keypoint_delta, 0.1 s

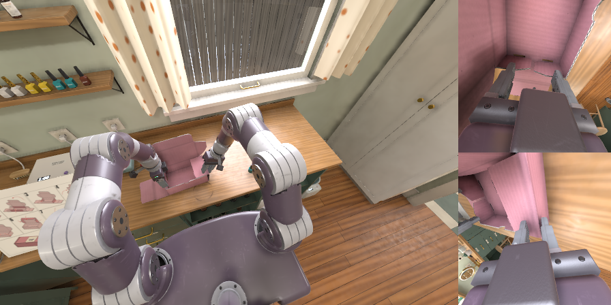R -119 741 419, -45 87 -19, 81 49 32, 26. L -333 740 370, 0 100 1, 37 1 -93, 71. Base. Camera 814, 0 81 58, 100 0 0

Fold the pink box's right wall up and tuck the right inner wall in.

R485509493526520509523506508 L500507498503501496499501504 B500500500
